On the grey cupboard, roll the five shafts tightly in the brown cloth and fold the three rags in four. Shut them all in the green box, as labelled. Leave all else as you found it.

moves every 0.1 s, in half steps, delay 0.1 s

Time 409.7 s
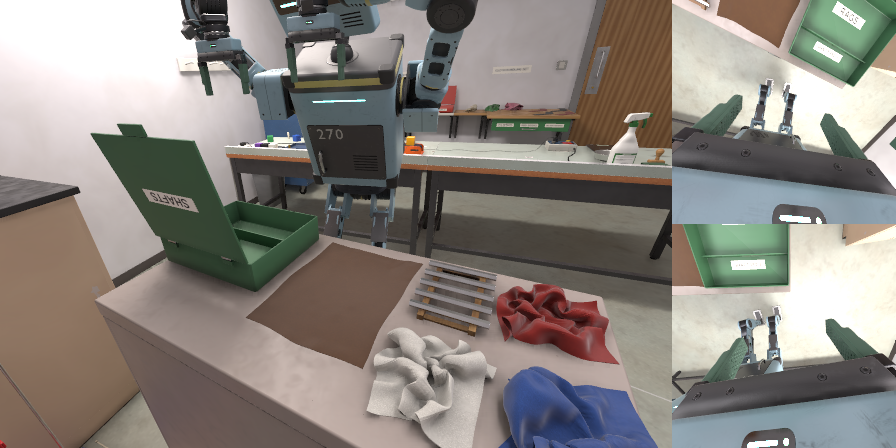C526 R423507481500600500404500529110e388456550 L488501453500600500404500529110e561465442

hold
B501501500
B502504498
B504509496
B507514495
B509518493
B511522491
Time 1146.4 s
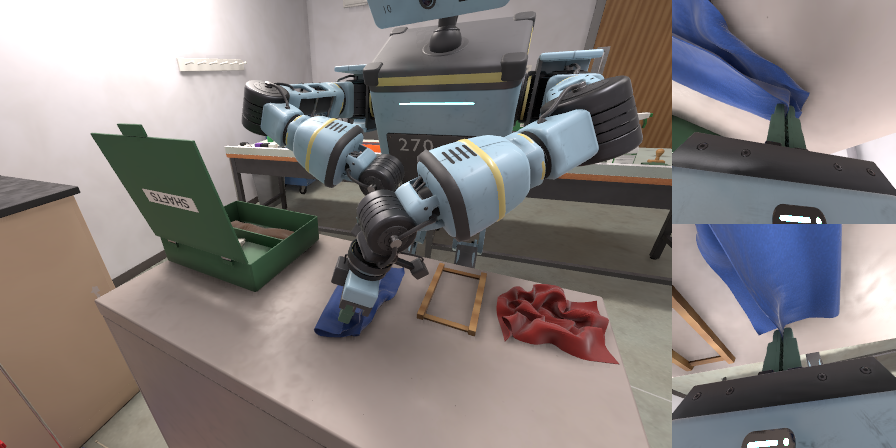C526 R526597401510597520412500547002e460513428 L500598353470594517483512402002e586518359

R510508492 L511508493
R510508492 L513508494
R513508491 L513508494
R511506493 L511508493
R506504494
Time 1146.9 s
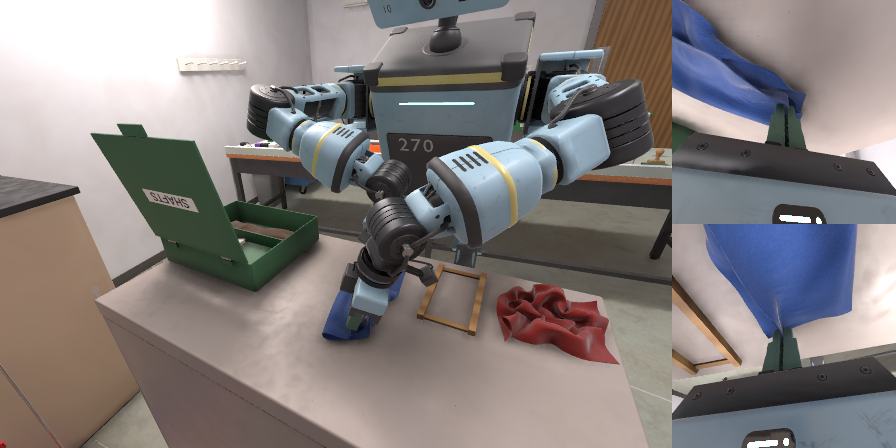C526 R529599399511597520412500547002e462515426 L503600352470594517483512402002e588518358

hold
L500500500
hold
L500500500501500503500
L501500498505500508500
L501498498508500514500
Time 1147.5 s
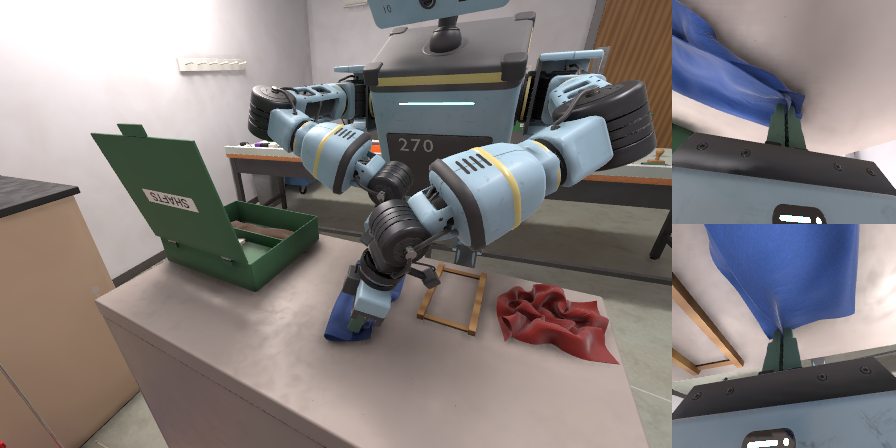C526 R529599399511597520412500548002e463515425 L503600351470594517483512402002e589519357

L501498498510500518500
L501498498510498518500
L501498498510498518500
L500498500510500518500
L501498498510500518500
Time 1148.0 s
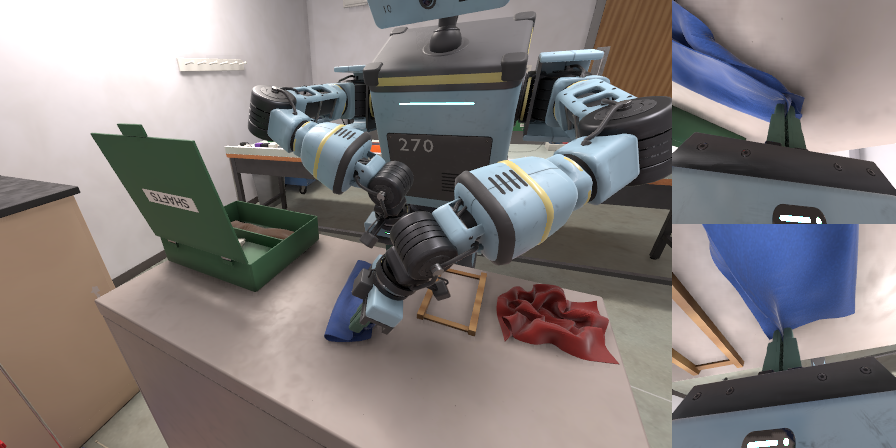C526 R529599399511597520412500548002e463515425 L504599351454585525481518403002e599526354

L499498497510500518500
L499498497510500518500
L501498498508500517500
L501498498505500510500
L500500500502500504500
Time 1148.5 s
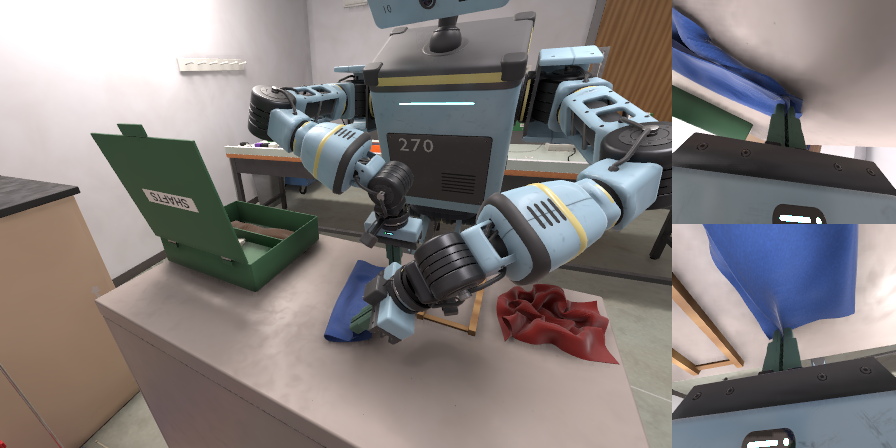C526 R529599399511597520412500548002e463515425 L504599350441575531478522405002e606533354

hold
hold
R494492506e494488506 L491494506496500495500e484478499
R486482510e486480510 L483486513492502490500
R483478513e481480514 L476482516491504487500
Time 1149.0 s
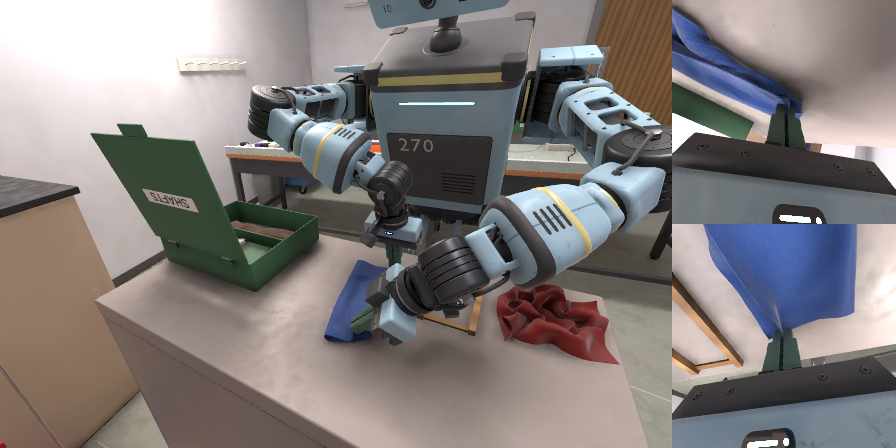C526 R528598400510597520412500547002e462513426 L503598351442576530478521405002e603529354

R481480514 L478486517493504489500
R479474515 L474476515494502494500
R473470516 L474472515
R472470518 L472468518
R471470520 L470468517
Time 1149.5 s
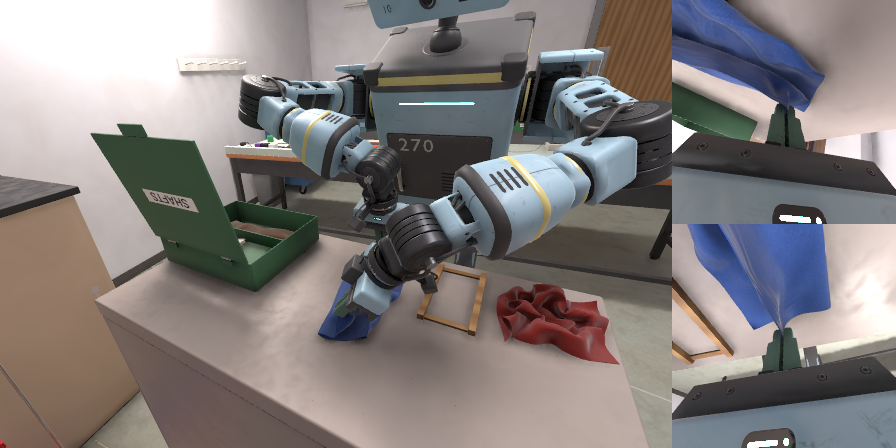C526 R522591404511598520412500547002e455508432 L496592355448581528477518404002e595523355

R471468520 L470468517
R470468517 L470470517
R473472513 L473472516
R474476515e481480526 L474476515
R476478516e480480528 L475478513
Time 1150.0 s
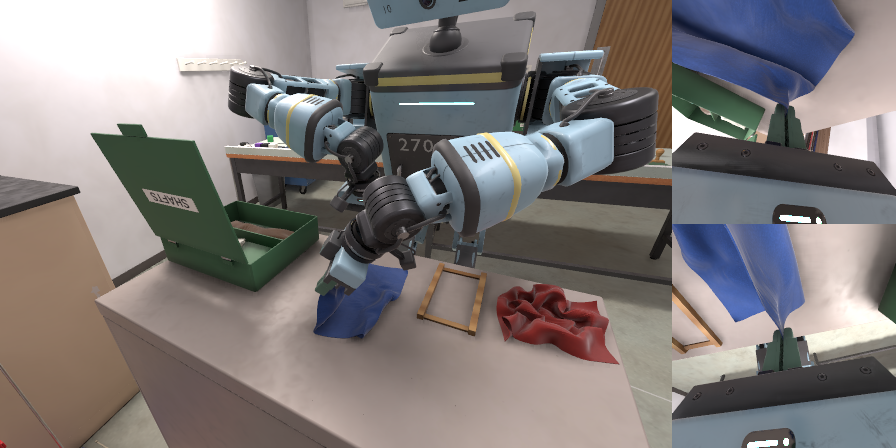C526 R514583408511598519412500547002e449503440 L488583360448581528477518404002e589519357

R476478516e484484525 L475476513
R475478513 L475476513
R477478514 L474478515
R477478514 L477480514
R475480513 L477480514e478484512
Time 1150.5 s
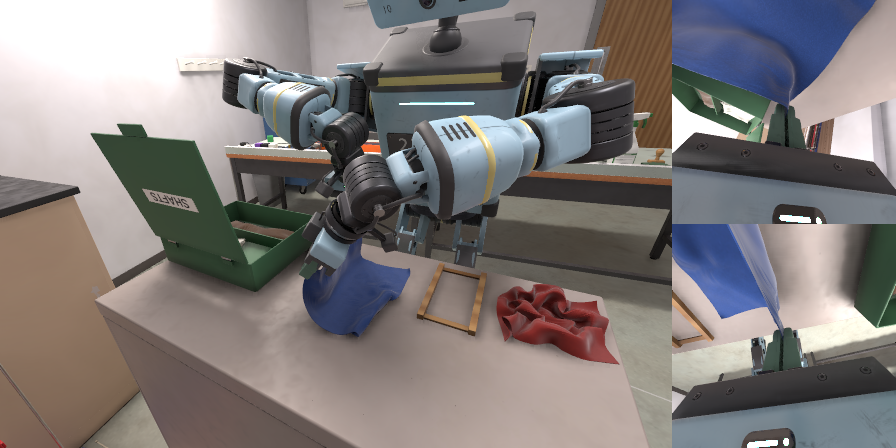C526 R508577412511597520412500547002e445500446 L481578363448581528477518404002e584517360

R477486514 L476486511
R478494512 L478492512
R478498512 L478498512
R478498512 L478498512
R478498512 L479498511
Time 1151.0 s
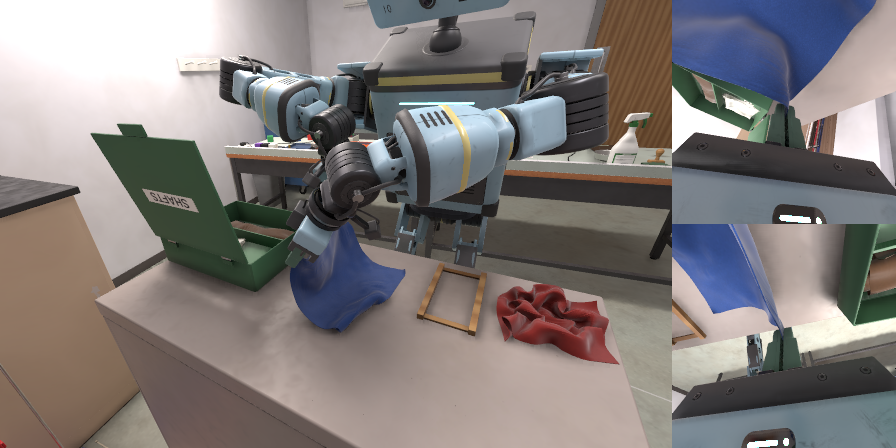C526 R502574416511597520412500547002e441499454 L475574367448581528477518404002e578515363

R479498511 L479498511
R479498511 L479498511
R479498511 L478496512
R478496512 L478496512
R478496512 L478498512
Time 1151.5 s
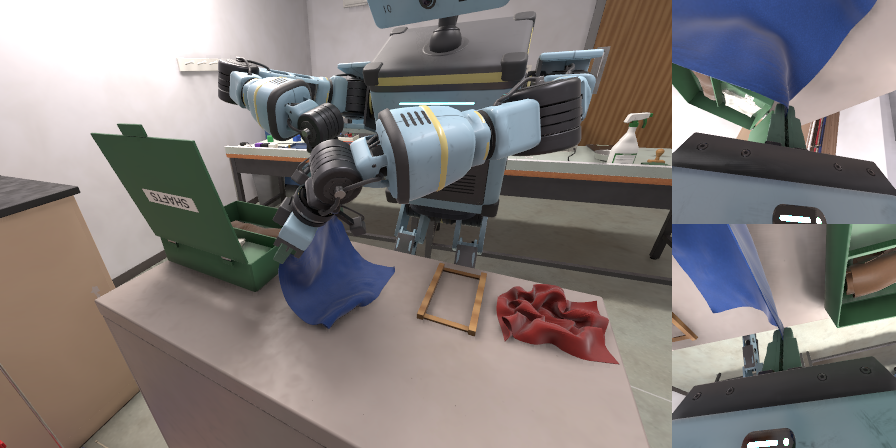C526 R495573419511597520412500547002e437499461 L469574370448581528477518404002e571516368

R478498512 L478498512
R479498511e492494523 L481498512
R479496511 L480498513
R481496512 L481498512
R489500507 L487498506
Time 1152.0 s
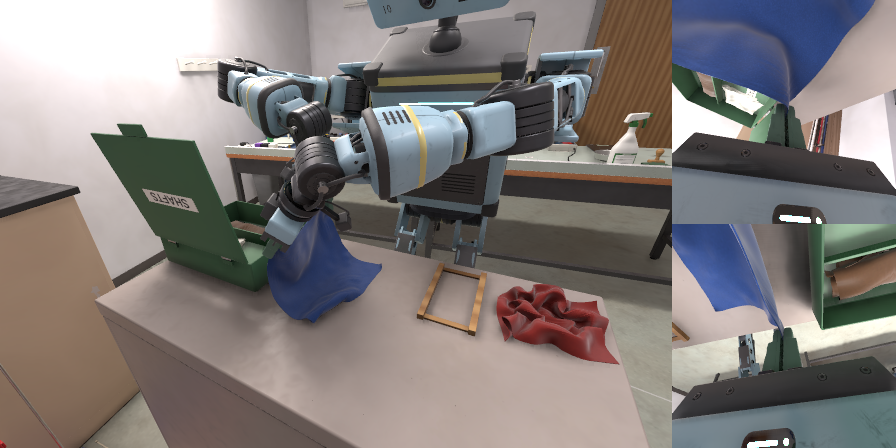C526 R490572422511597520412500547002e434499468 L463573373448581528477518404002e566517373

hold
L500500500
hold
hold
hold
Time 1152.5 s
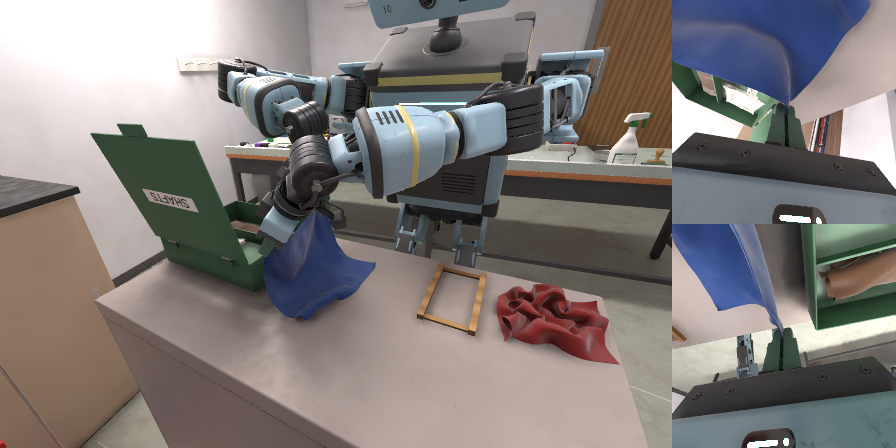C526 R489572423511597520412500547002e434499468 L462573374448581528477518404002e565517374

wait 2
R504506498 L505506496
R508512495 L509514494
R509516494 L510518492
R510516492 L510518492
R510518492 L511518493
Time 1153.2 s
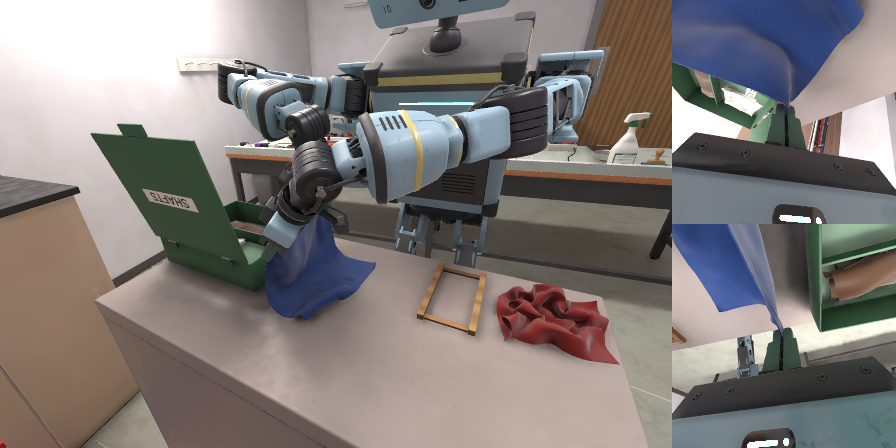C526 R490575422511597520412500547002e435500465 L464576373448581528477518404002e567519372

R510520492 L511520493
R511520493 L511520493e506500494
R514518492 L511520493e506500494
R515520491 L514518490e510508492
R516524489 L519524488501500498500
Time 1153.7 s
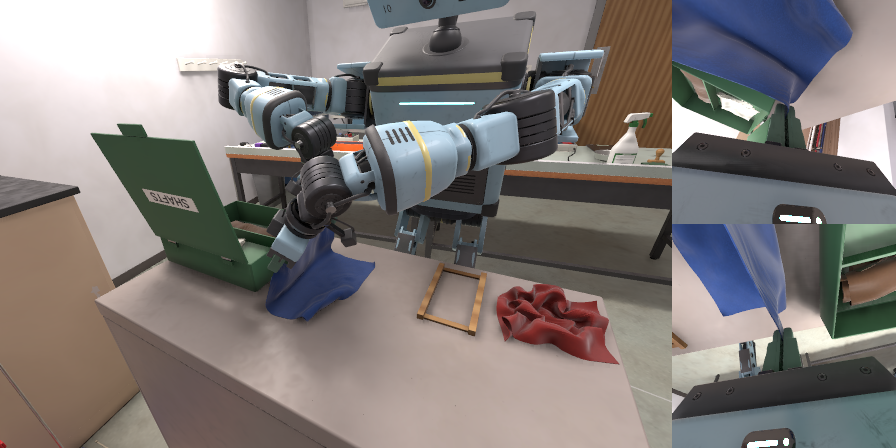C526 R493580420511597520412500547002e437503460 L467581371448581528477518404002e569521370

R517526487 L520524487
R517526487 L519526488
R517522487 L518522490
R519518488 L518518490
R519516488 L519516488
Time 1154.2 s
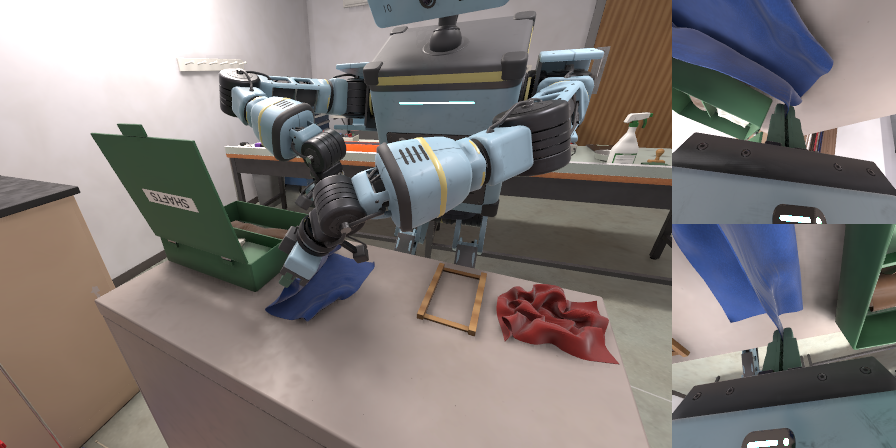C526 R498587416511597520412500547002e440506453 L472588368449581528477518404002e574524367

R517516487 L519516488
R517516487 L518518490
R517518487e511504479 L518518490
R517516487 L518516490
R516514489 L517514487
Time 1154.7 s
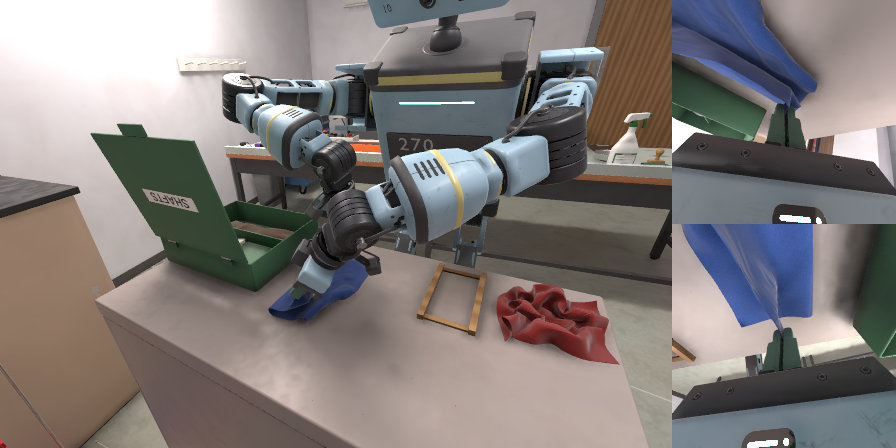C526 R503591413511597520412500548002e442508448 L477592365449581528477519404002e577526365

R517514487 L516514489
R519516488 L518516490
R517516487 L519516488
R517514487 L518514490
R515510491 L515510491
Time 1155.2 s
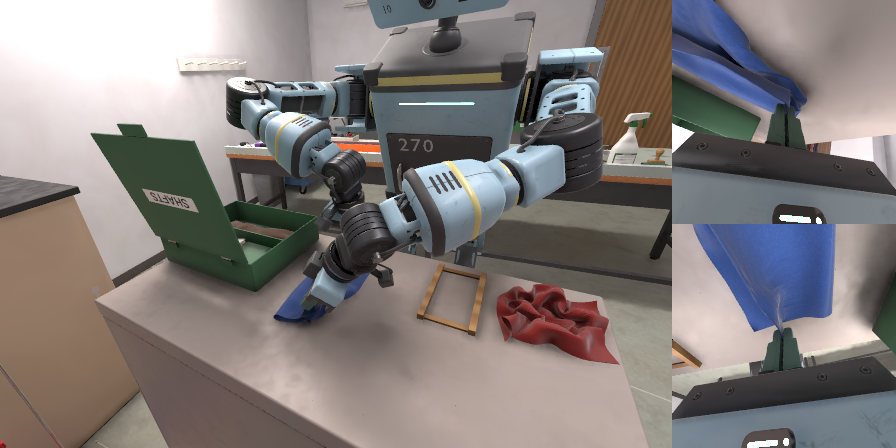C526 R508595410511597520412500548002e446511442 L482596362449581528477518404002e582528362

R511508493 L513508491
R510508492 L510508495
R511508493 L510508495
R511508493 L513508491e508496495
R510506495 L511506493
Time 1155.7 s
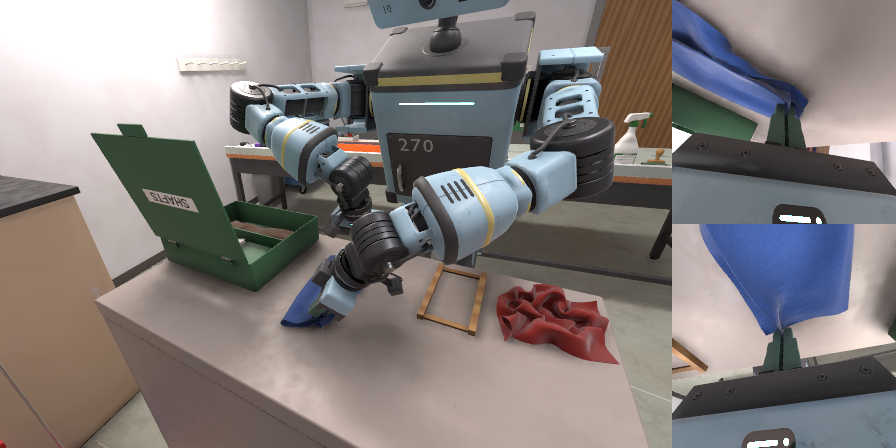C526 R511598407511597520412500547002e449513439 L485599360449581528477518404002e585530361

R507504497 L507504497
L503502499
hold
R500500500
R500500500501500498510 L500500500500500500510
R504500498501500498508 L499500497500500500508
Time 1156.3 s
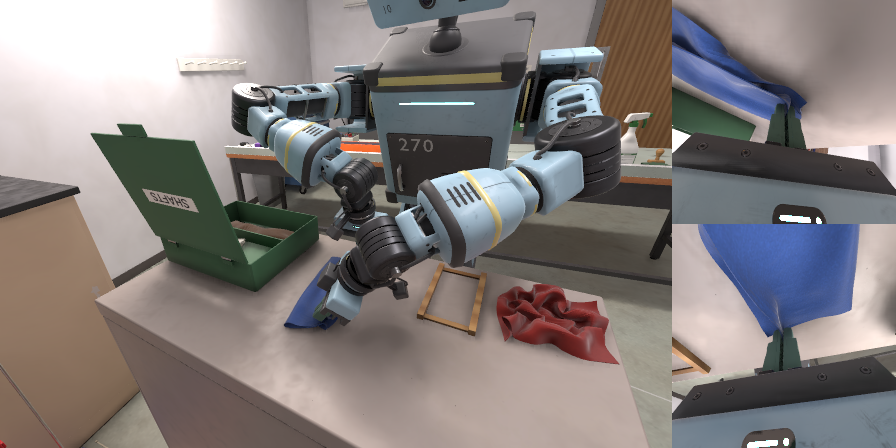C526 R513599407511597520412500547002e450514437 L487600359449581528477518404002e586529360

R507502497500502500509 L500500493500500500512
R507502497 L498500492
R507502497500500500507 L498502492499500502511
R507500497 L498502492
R507500497500500500507 L501502491500500500507
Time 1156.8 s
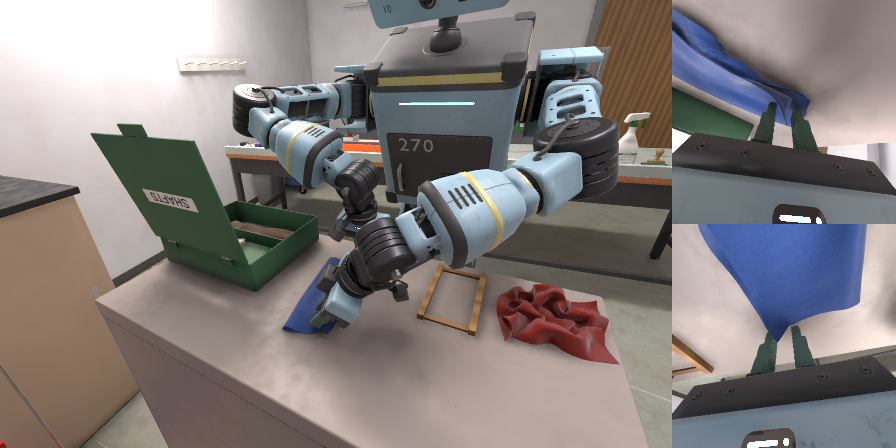C526 R514599406511597520412500548022e451515436 L487600357448581528477518404023e585530361

R508502495 L500500493
R508502495 L499500490
R508500495e507494493 L502500489
R509500496 L505498489
R509498496 L506496487
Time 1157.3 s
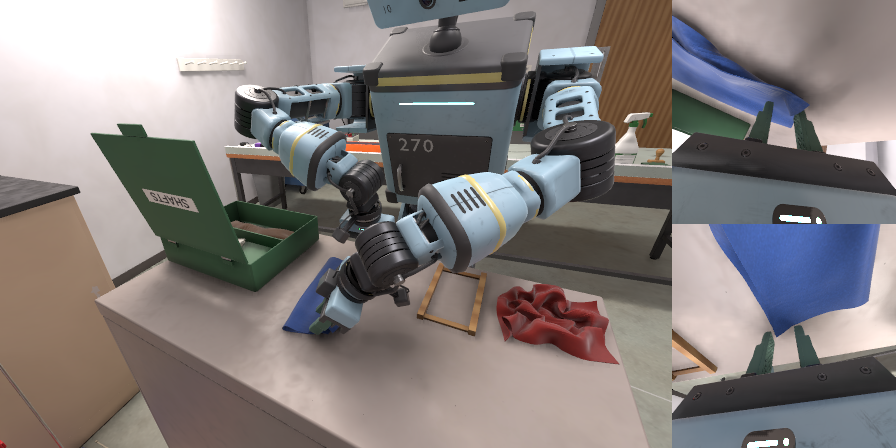C526 R516599405511597520412500548029e453514434 L487600354448581528477518404030e585531361

R509496496500500500506 L507494485500500500504
R505482496 L509482486
R500468496500500500506 L513468487
R498460496 L515460488
R496460495499500502503 L517458487498502499503
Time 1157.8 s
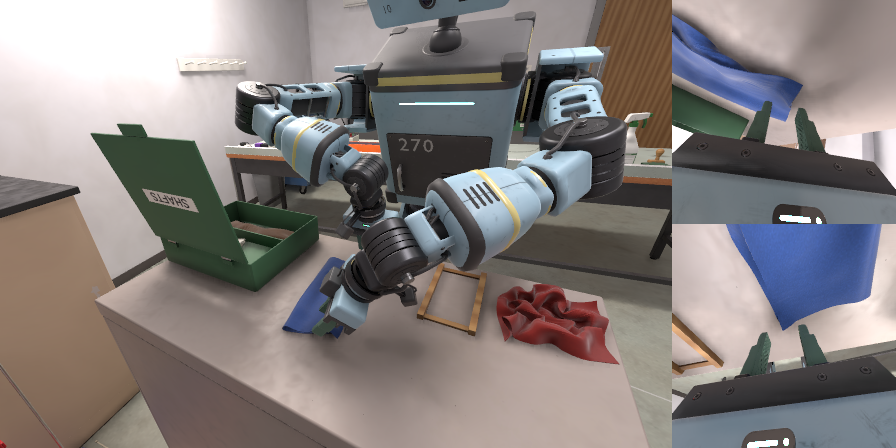C526 R518594404511597520412500548040e453511434 L490595351448581528477518404034e589527359

R483462489492500505500 L526456493494506498500
R467464484483500508504 L535452496490512496500
R460464484479500511500e483458527 L540450497489514495500e531450484
R459464483481500512505 L540450497489514495500e527450487
R459464483481500512500 L540452497489514495500
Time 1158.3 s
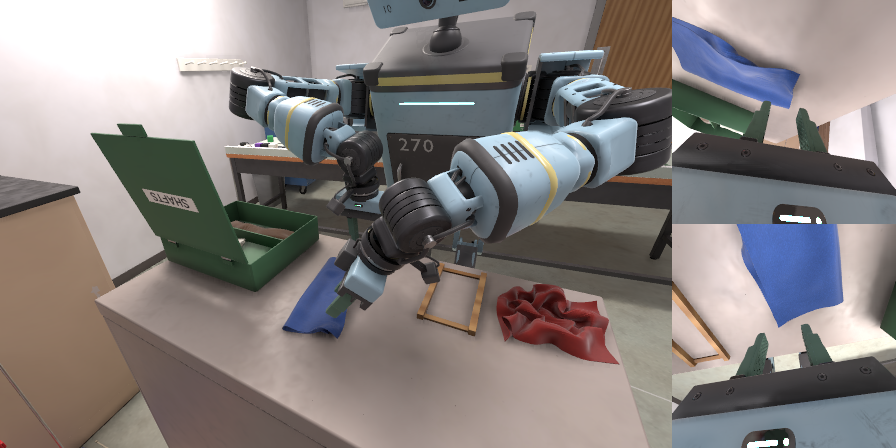C526 R511584400505600508412500548052e449502440 L498581349453584526469511406037e597516354

R460466484481500512503 L540452497487514494503
R460464484481500512500 L540450497487514494500
R459464483479500511504 L540450497489516495500
R460464482479500511500 L540452497490516494500
R463466484482500510500 L535454496490512494500
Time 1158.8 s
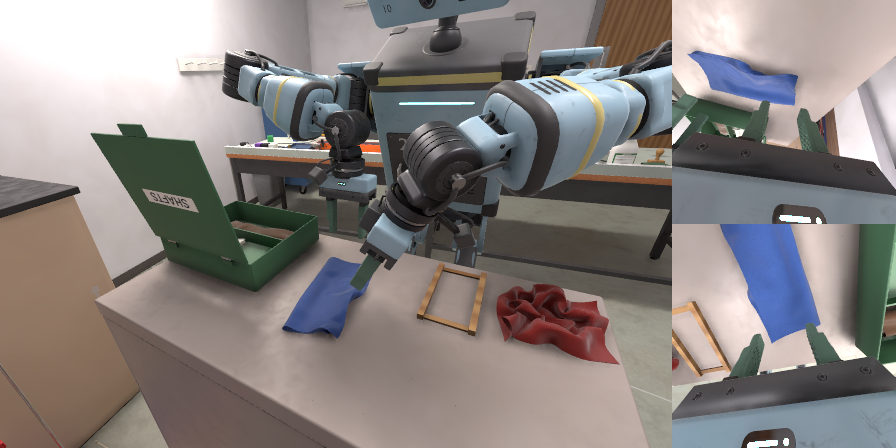C526 R499574396494599488412501548059e445495448 L509568348460589522456502410040e606505353

R478480491490500505500 L521472497492508497500
L507492500
hold
hold
R500504496503486502500
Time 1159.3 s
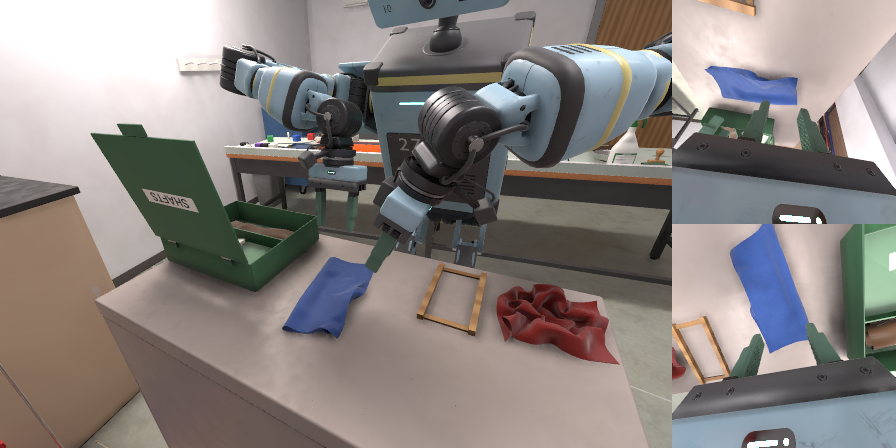C526 R495571394491598482412501548059e444494451 L513563348463591520452499412040e608502352

R498506492505474503503e503498495 L500500500
R498508489505470503500 Le497496501
R498508489506468502500
R499510490506468502500
R498508489506470502500
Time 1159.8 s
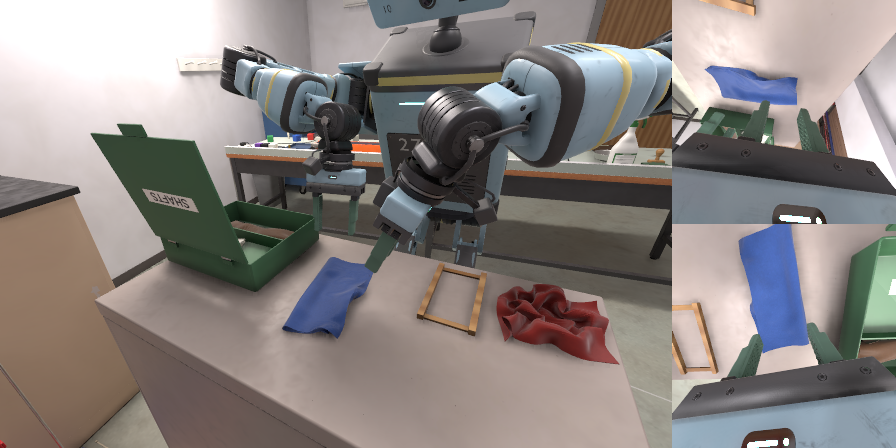C526 R495572392493599485403497525062e444495449 L513563348463591520452499412040e608502353

R499508490506470502500
R499510490505470503503
R499510490505468503500e506502490
R498508489506468502500e505500492
R498506489504470500500
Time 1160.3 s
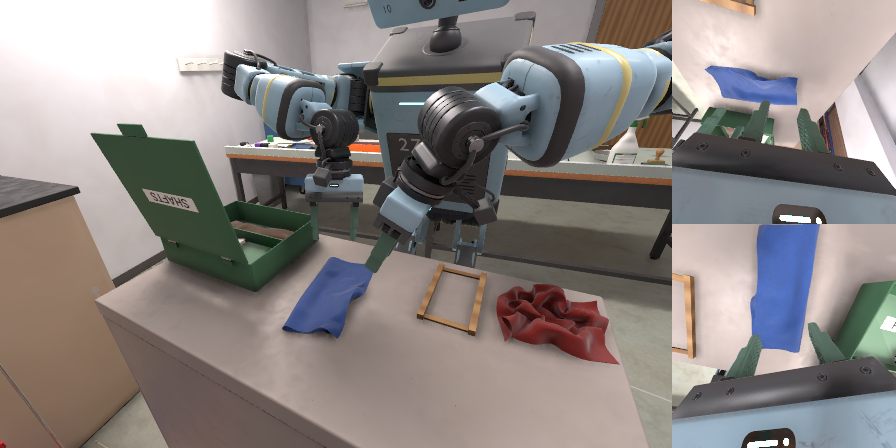C526 R495575389495599488400494498065e445496447 L513563348463591520452499412040e608502353

R499508490505470503500
R499508490505470503500
R499510490506470502503
R498510489506470502500
R498508489506468502500
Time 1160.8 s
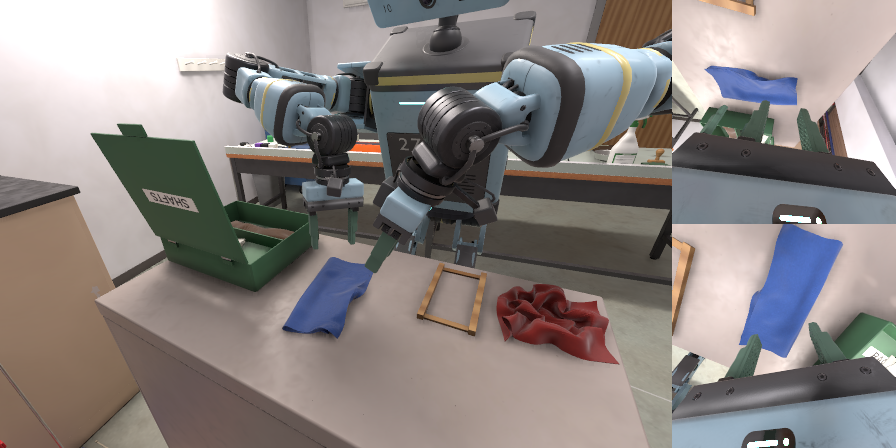C526 R494577386496600493406494466068e447499443 L513563348463591520452499412040e608502353

R498514492504468500500
R499522494503468499500e505508492
R497524493502468501500e506508490
R498524492502468501500
R499526494503468499500
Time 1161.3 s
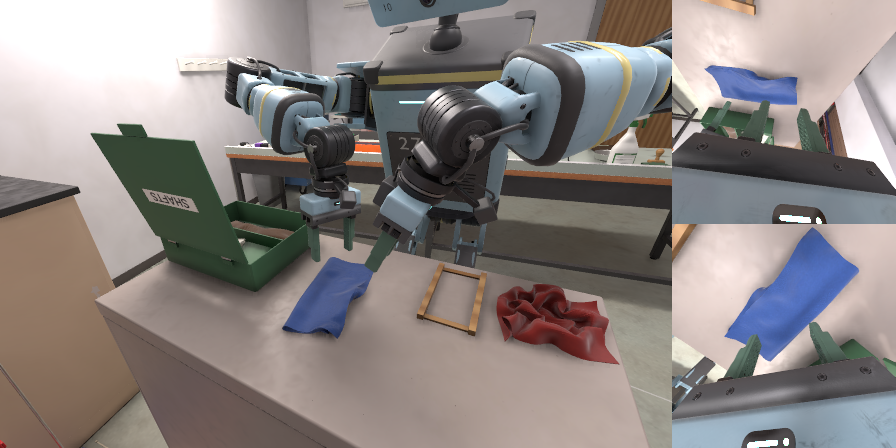C526 R494582384497600496421495439068e448502441 L513563348463591520452499412040e608502353

R498522492503468499503
R499526494503468499500
R499526494503468499500
R498524492503468499500
R498524492503468499500
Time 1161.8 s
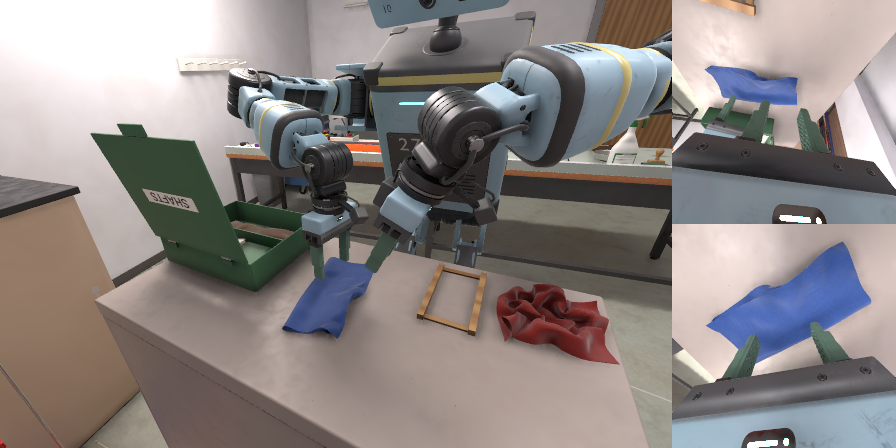C526 R493589382499600498441498419071e449506439 L513563348463591520452499412040e608502353

R499524494503468499500
R499524494504470500500e510508488
R499522497502482501500e509504489
R499518497e502510497
R500518500e501514498
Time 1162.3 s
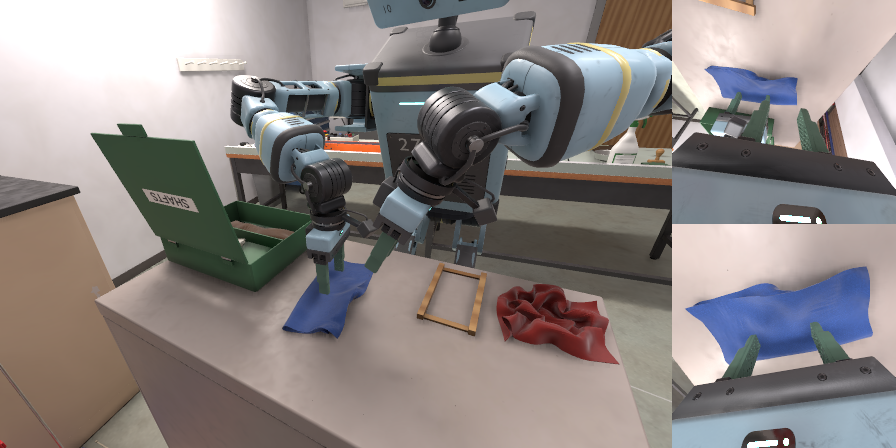C526 R493596380499600500465500406071e451511437 L513563348463591520452499412040e608502353

R499518502500500500500e501510498
R500512500
hold
hold
hold
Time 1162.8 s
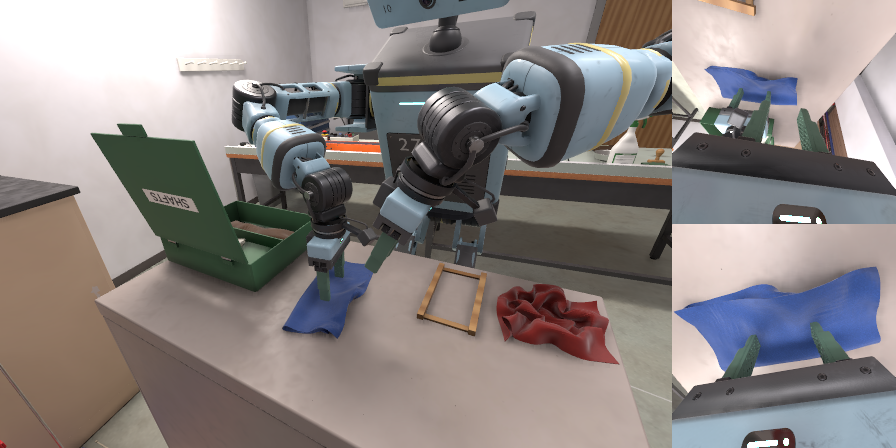C526 R493599380499600500465500406071e451512436 L513563348463591520452499412040e608502353

hold
R500502500
R500506500
R500508500
R500508500
R500508500
R500508500
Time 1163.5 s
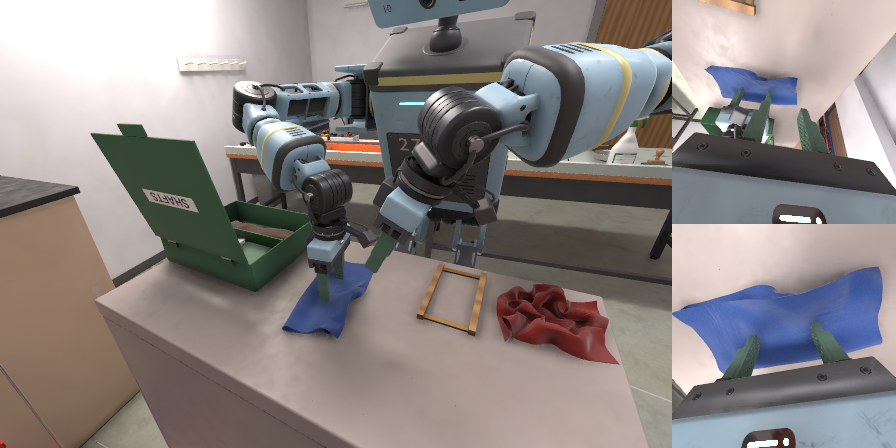C526 R493600380499600500465500406071e451514436 L513563348463591520452499412040e608502353

R500508500
R502508501
R502508501
R500508500
R500500500
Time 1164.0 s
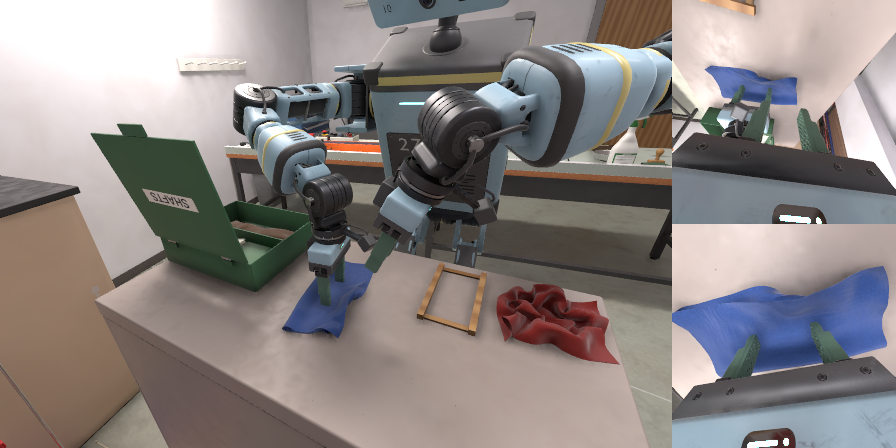C526 R493602380499600500465500406071e451515436 L513563348463591520452499412040e608502353

hold
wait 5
R500504500
R500506500
R499508502
hold
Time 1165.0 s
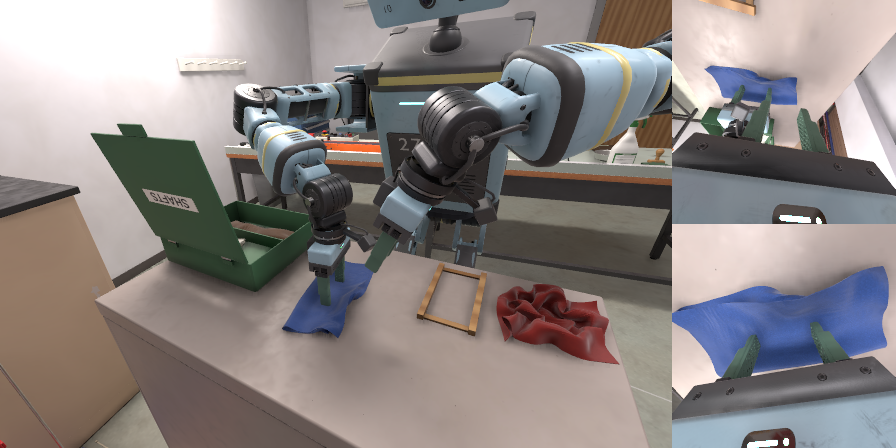C526 R493602380499600500465500406071e451515436 L513563348463591520452499412040e608502353

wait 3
R500508500500500500494
hold
hold
R499506502
hold
R500508500
R500508500500500500496
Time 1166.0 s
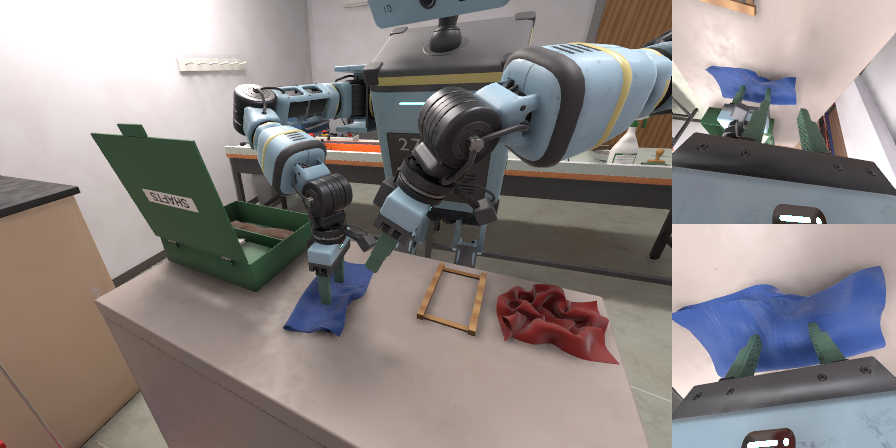C526 R493602380500600500465500406066e451515436 L513563348463591520452499412040e608502353

hold
R499508502500500500494
hold
R499506502500500500496
hold
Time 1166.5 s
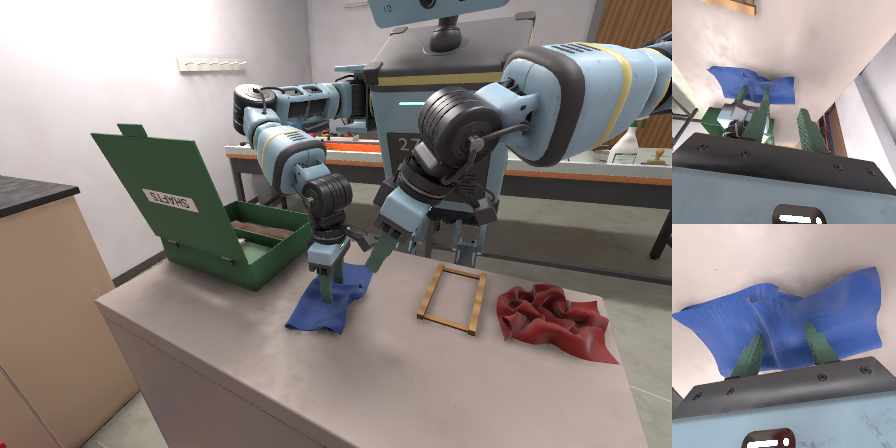C526 R493602380500600500465500406053e451515436 L513563348463591520452499412040e608502353

R498508499500500500494
hold
hold
hold
R499508502500500500496
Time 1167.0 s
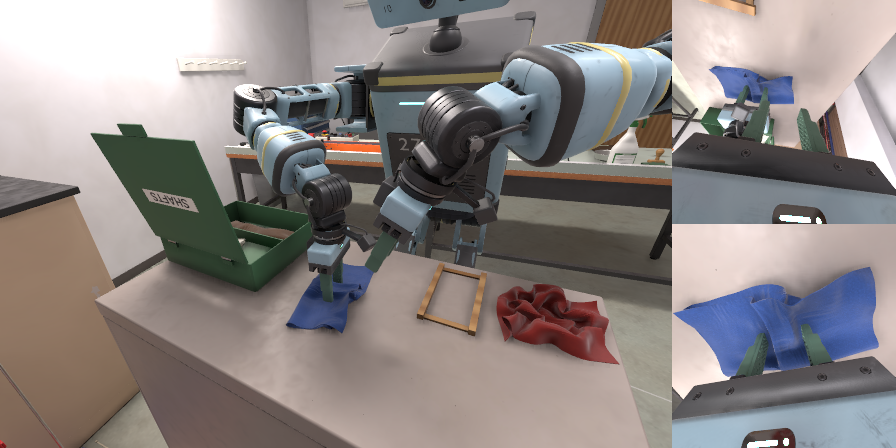C526 R493602380500600500465500406047e451515436 L513563348463591520452499412040e608502353

hold
R499506502500500500495
hold
R498508499500500500495
hold
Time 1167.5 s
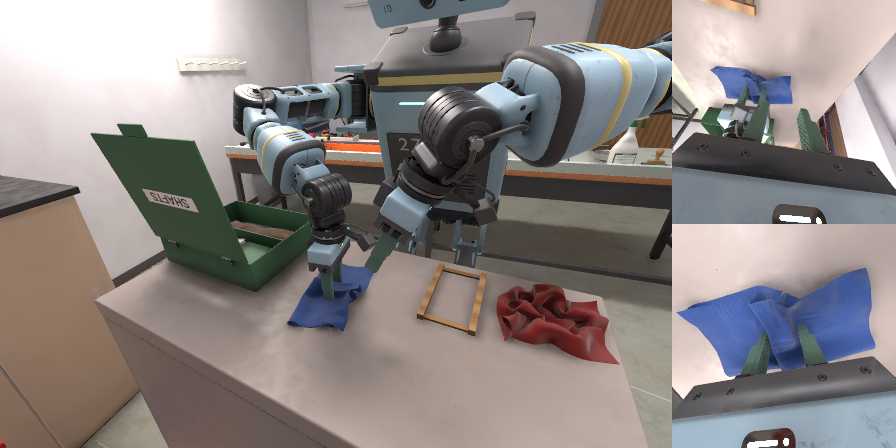C526 R493602380500600500465500406034e451515436 L513563348463591520452499412040e608502353

R499508502502500501495
hold
R499508502500500500495
hold
R499508502500500500495
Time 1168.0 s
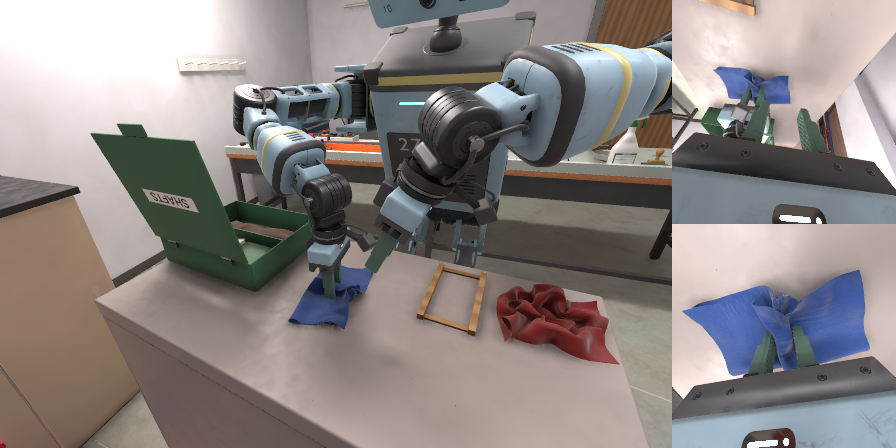C526 R493602380500600500465500406026e451515436 L513563348463591520452499412040e608502353

hold
R499508502502500501494
hold
R499508502500500500496
hold
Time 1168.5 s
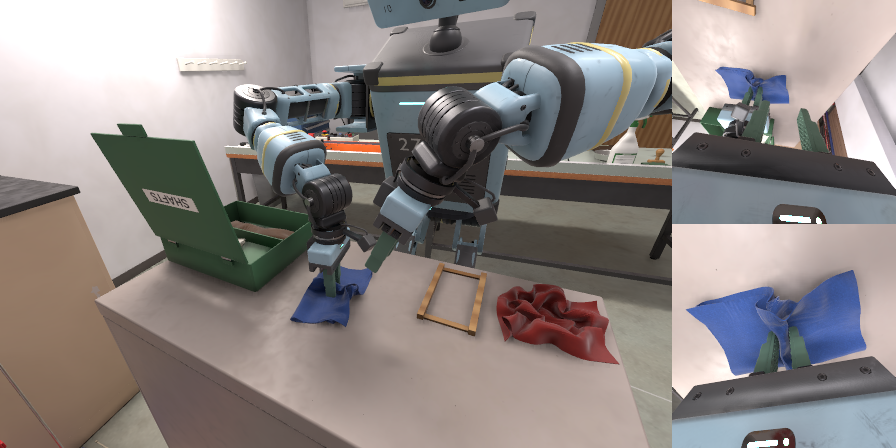C526 R493602380500600500465500406013e451515436 L513563348463591520452499412040e608502353

R499508502500500500495
hold
R499508502502500501497
hold
R499506502
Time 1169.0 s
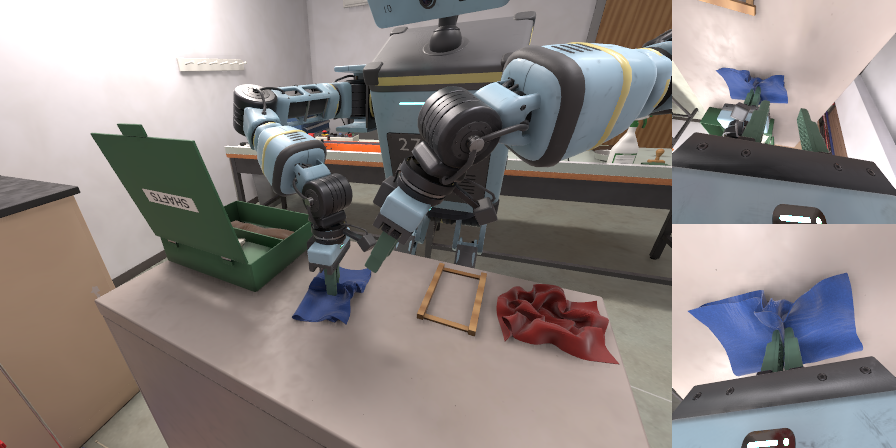C526 R493602380500600500465500406004e451515436 L513563348463591520452499412040e608502353

R499508502
hold
R499508502500500500500
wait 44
R499506502
R499508502
hold
hold
hold
hold
hold
hold
hold
hold
hold
hold
R499506502
R499504502
hold
hold
hold
hold
R499502502
hold
hold
hold
hold
R500494500
R500484500
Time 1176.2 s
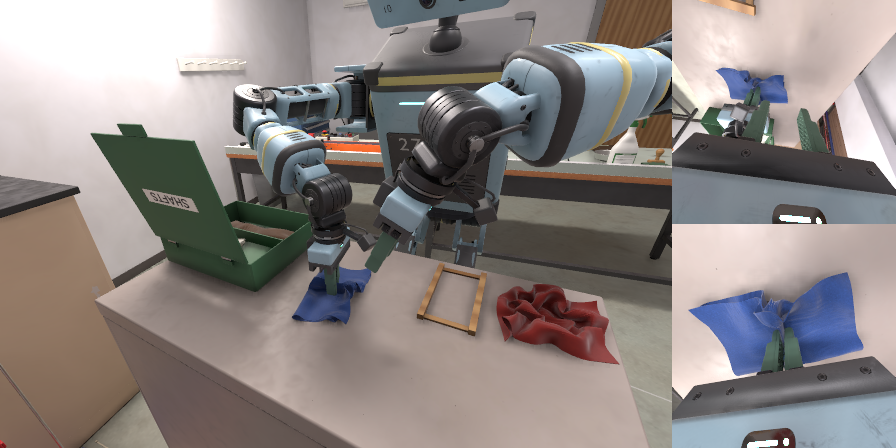C526 R493602380500600500465500406004e451515436 L513563348463591520452499412040e608502353

R498480499
R500480500
R500480500
R499478497
R499478497
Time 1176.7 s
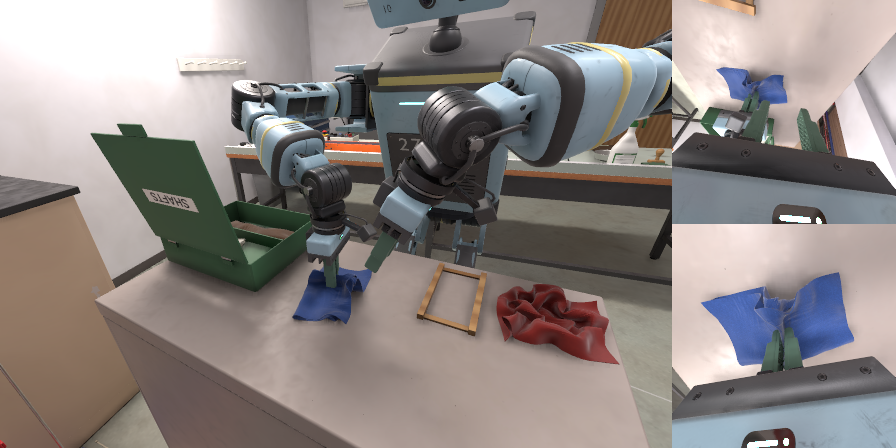C526 R493596380500600500465500406004e450512437 L513563348463591520452499412040e608502353

R500480500
R502480501
R502482501503502499500
R500488500
R498496499500500500500
